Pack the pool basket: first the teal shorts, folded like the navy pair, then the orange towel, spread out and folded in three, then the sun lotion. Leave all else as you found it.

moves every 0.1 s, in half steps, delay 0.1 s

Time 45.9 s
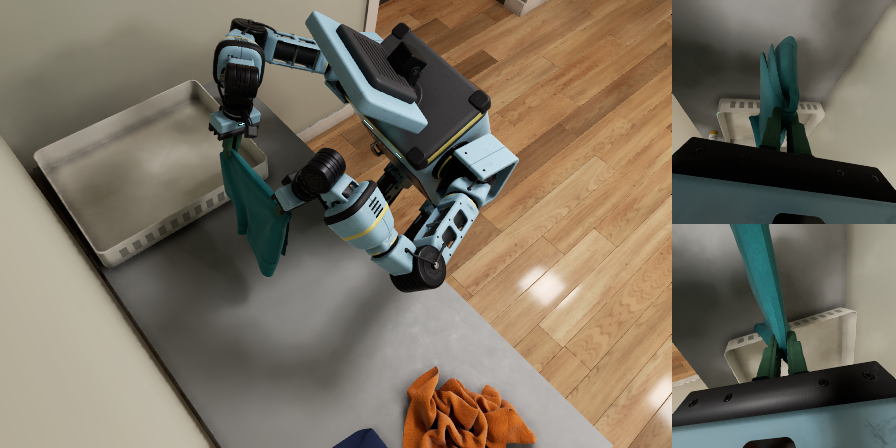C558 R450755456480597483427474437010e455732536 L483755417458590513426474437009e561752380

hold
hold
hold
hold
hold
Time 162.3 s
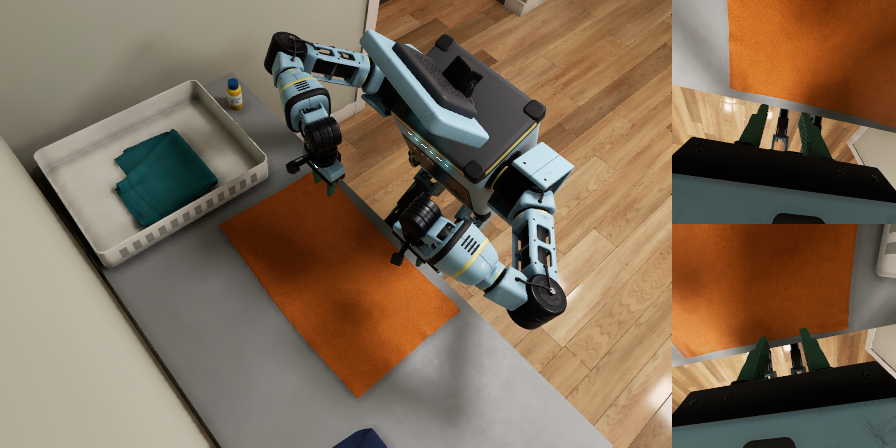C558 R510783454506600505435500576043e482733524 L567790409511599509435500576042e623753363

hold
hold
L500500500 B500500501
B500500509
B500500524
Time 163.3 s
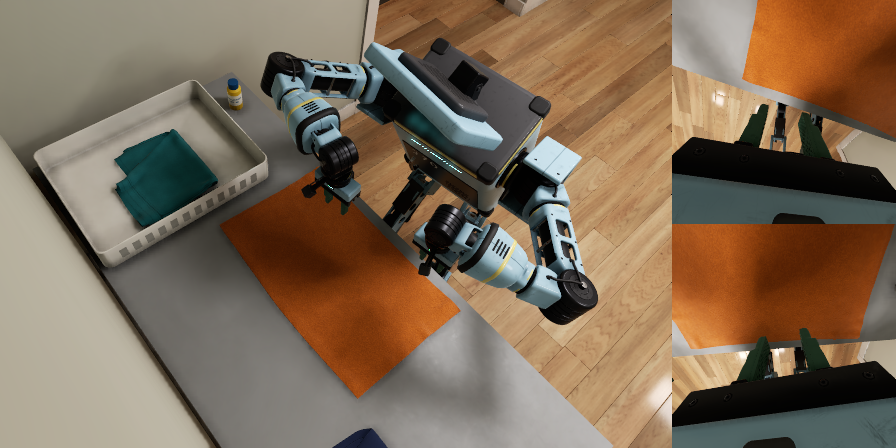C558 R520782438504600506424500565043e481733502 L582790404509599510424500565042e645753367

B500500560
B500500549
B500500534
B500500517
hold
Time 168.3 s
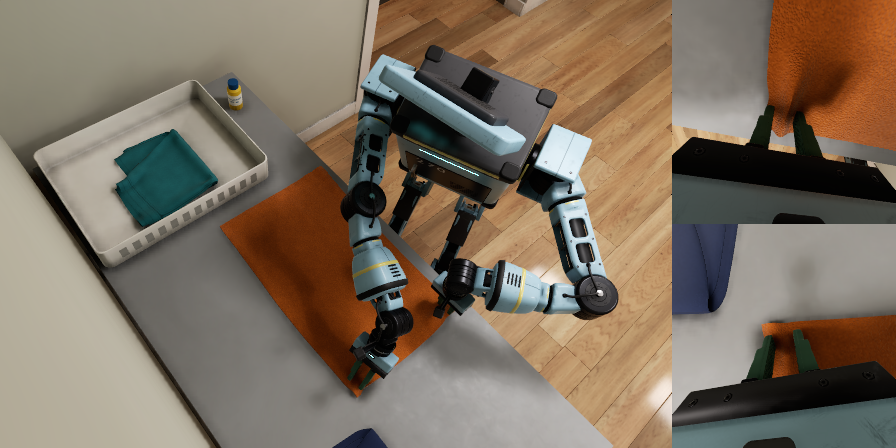C558 R534841342464583457423500564020e535774437 L600841397507600505435500576021e671779377

R494506505501500498494 L495504506500502500493
R492506507 L495504506
R494506505501500498494 L496504505503500500496
R494506505 L495504506
R494506505502500501500 L495504506500500500495
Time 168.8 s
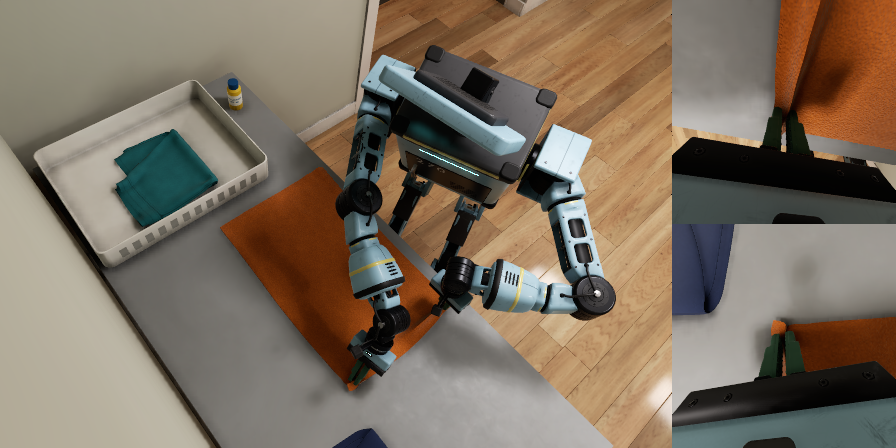C558 R533841343465583456423501564006e532772437 L598841398507600506435500576008e670780377

R492506507 L495504506
R492506507 L497504508
hold
hold
hold
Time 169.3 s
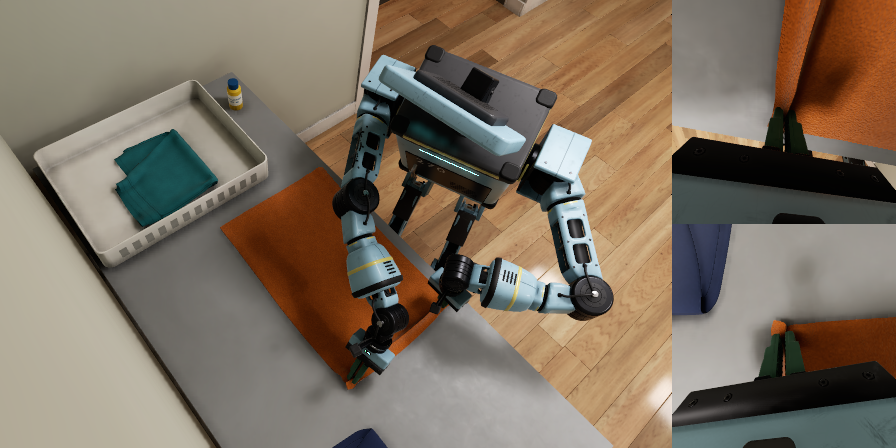C558 R532841343464583456423500564006e530772437 L598841400506600505435500576004e669780377

R495490506501502498500 L496490505
R494476511501502496500 L494474508501500498500
R490464513499502494495 L492464511
R491460516499502494500 L490460513
R490458517499502494500 L489458514
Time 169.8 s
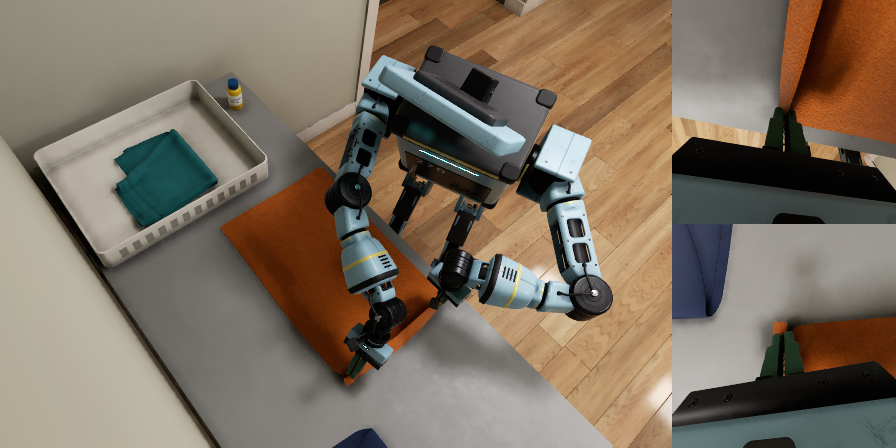C558 R530835346466584457424502565004e525768438 L596836401507600506435500576004e667778377

R491458518499502494500 L487458518501500498500e476474495
R487458520499502494500 L483456520
R482456524499502494500e460458520 L482456521500500497500
R478454526499502492500 L479454524
R475452529499502492500 L475452529501500498500
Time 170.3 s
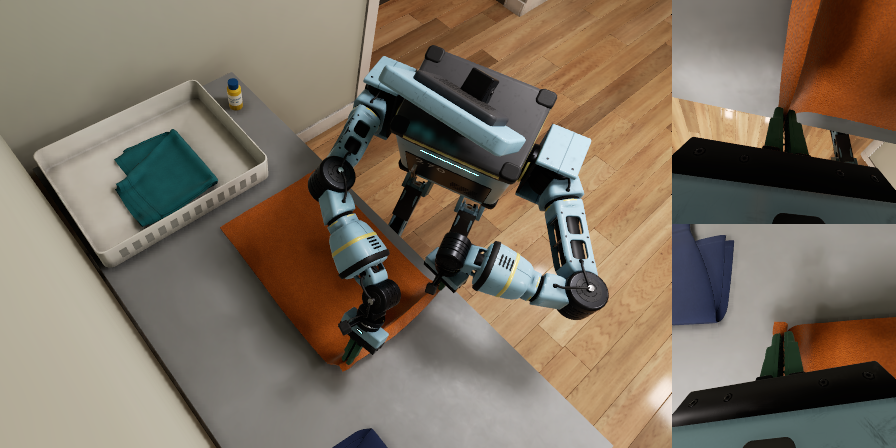C558 R527823351470585456425507566004e514758443 L592824407509599505435501576004e661772375

R471456535499502492500 L472454534
R468458539499502492500 L469458537501500498500
R466464542500502490500 L467462540
R465468543500504490500 L465468543500500497500
R461472545500504490500e447478550 L461470548
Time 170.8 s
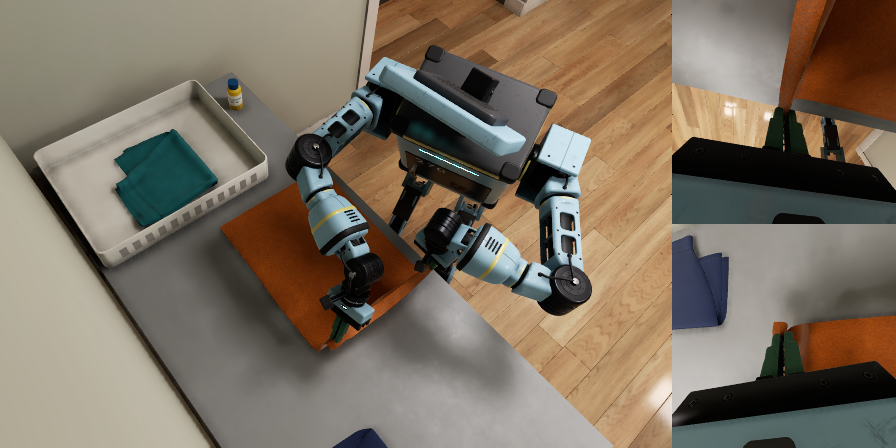C558 R518812362476587456427514567004e499750452 L584812416510599506435502576004e648766376

R458476549498502489500e446480555 L457474550
R457482553498502489500 L455480553501502498500
R456488555498502489500 L456486555
R453498555498502489500 L456496555501500498500
R453504555498502489500 L455504553500500497500
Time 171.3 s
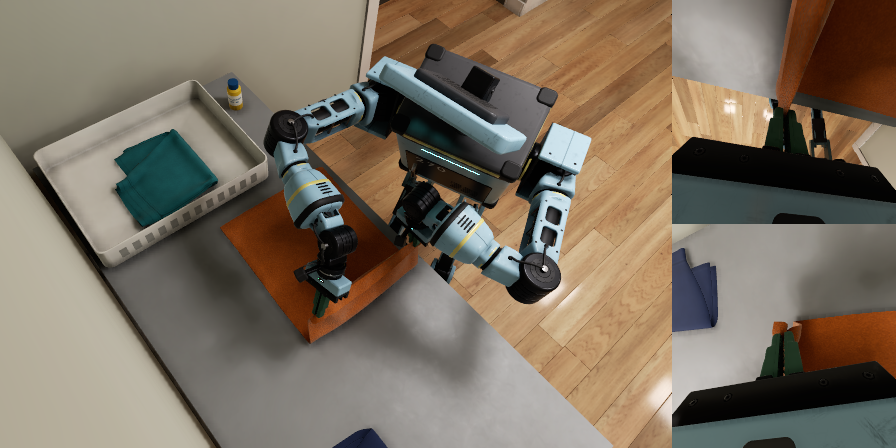C558 R507807376484588455430522568004e484746467 L572806431512599506436503577004e629761381

R456514555498502489500 L455512553500500497500
R457520553498502489500e463510562 L455518553
R460522550498502489500e468512559 L459522551501500498500
R462524547498502489500e472516557 L462524547e449508534
R465532543499502492500 L466530542
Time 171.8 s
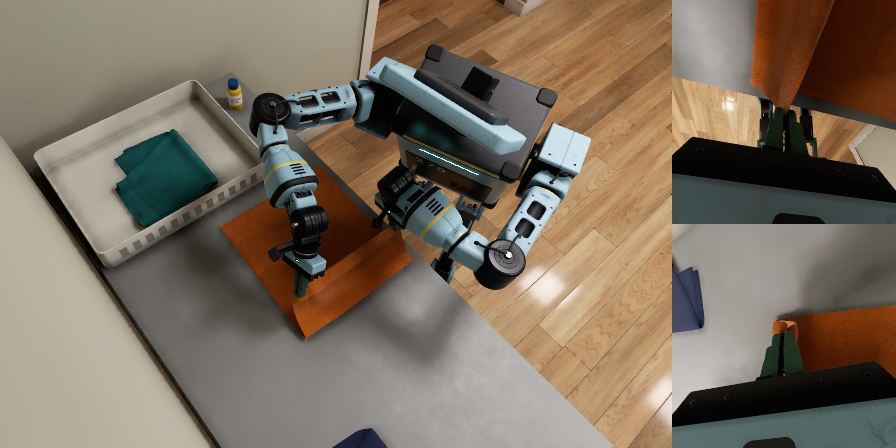C558 R495811390492589454434530569004e473749485 L560811445515599506436505577004e612763390

R465534539499502492500 L467536540500500500500
R469542537500500490500 L469542537500500497500
R472546534498500489500 L472544534
R475546529497502490500 L475544529
R479544524499502492500 L479544524500500500500
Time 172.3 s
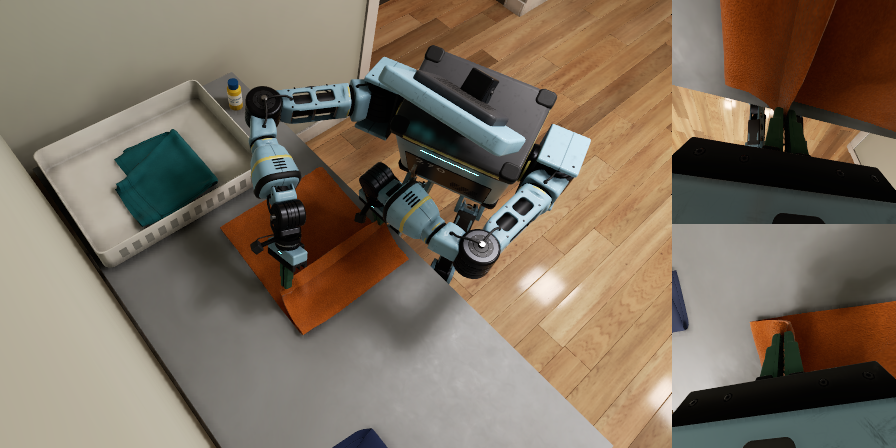C558 R486822401499589454438536569004e468756498 L552821455516599506436506576004e601768399

R483542522498500493500 L483542520501500498500
R484540518498500493500e496512519 L487542518
R485540516499502494500 L488540516
R488538513499500494500 L489538514498500499500e490530520
R490538513499500494500 L492536511e494544521
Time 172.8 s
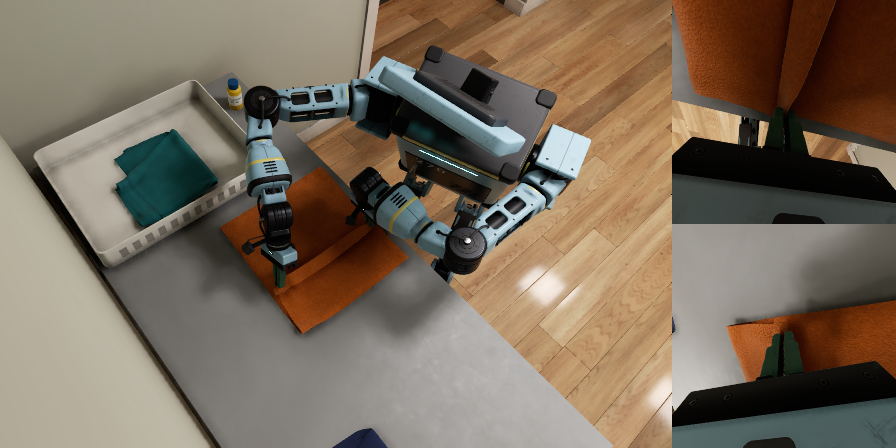C558 R482833406504588453440540569004e466761504 L547833460517598506436506576004e596774405

R493532510499500494500 L493534510e500548517
R496520505 L496520505e500530510
hold
hold
hold
L498502499
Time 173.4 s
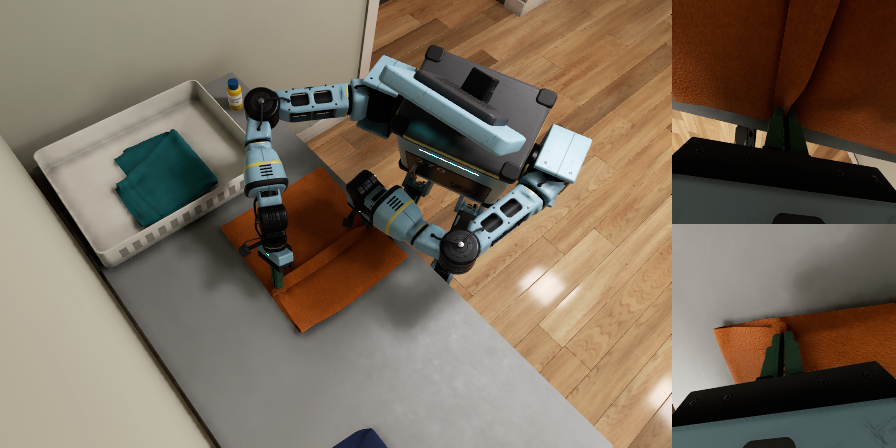C558 R480838408507587452441542569004e466764506 L546838462517598506436507576004e595782408

R499502502505500504516 L497502500502500501516
R498500503514502511500 L496500505505500504500
R496498505520502517533 L495498506506500505534
R495496506521500518500 L494496505508500506500
R493494510521500516528 L492496507508500506528
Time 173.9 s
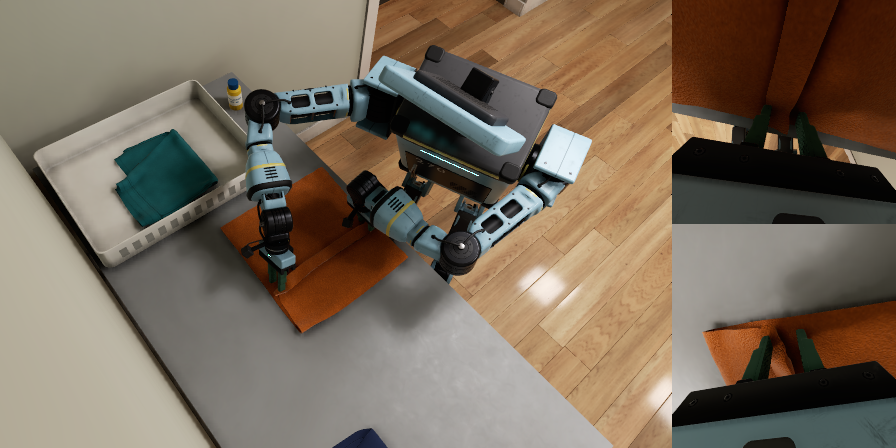C558 R480838409498592461438529573041e466762502 L545838463515598509436503577041e596783408

R491494508519500514500 L493494510508500506500
R492488507516500515510 L493488510506500505510
R495476506516500515500 L494478508506500505500
R497468508514500511500 L495468506506500505500
R496462505510500507500 L496462505506500505500
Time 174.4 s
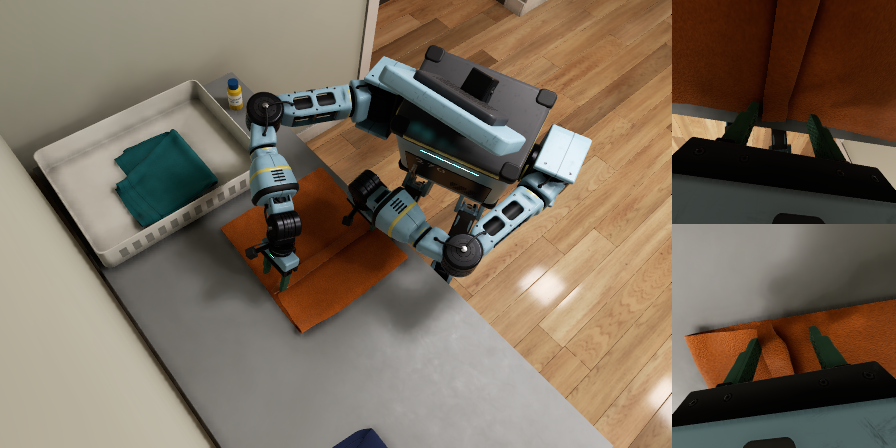C558 R478834411485596477436508576066e468758495 L543834465510598516436494576066e597783407

R498470503506500505500 L498468503
R499486502
R500498500
hold
L500500500
